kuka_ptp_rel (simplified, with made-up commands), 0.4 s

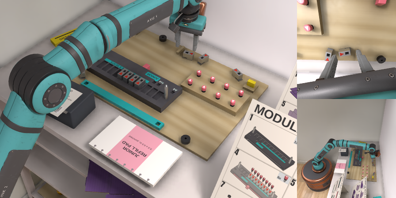R joints 12 35 58 2 84 -23, 985 -182 898, 6 2 -100, -20 98 1, 49. Camera -62 -721 1820, 59 39 -71, 55 -84 -1

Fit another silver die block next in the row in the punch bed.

PTP_REL {A1 0.08, A2 0.52, A3 -0.16, A4 -0.08, A5 -0.43, A6 1.26}
